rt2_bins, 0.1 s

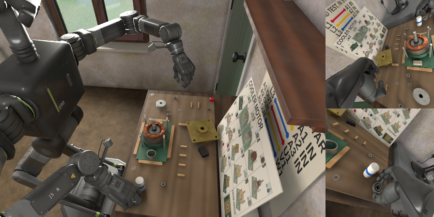R 363 -261 26, 0 0 -100, 99 -17 0, 35, tips 15 22 124, 24 73 125, 7 71 125, -10 41 66, -21 39 59. L 497 205 165, 0 0 -100, -65 76 0, 11, tips 17 -28 106, 17 -65 108, 6 -43 74, -10 -40 66, -21 -39 59. Base. Camera 546 -530 744, -13 70 -70, 99 15 -3

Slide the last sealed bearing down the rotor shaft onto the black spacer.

0 128 128 128 128 128 128 211 128 129 128 128 128 128 128 126 128 128 128 128 128 128 128 128 128 128 128 128 128 224 128 128 128 128 128 128 128 128 128 128 128 128 128 128 128 128 128 128
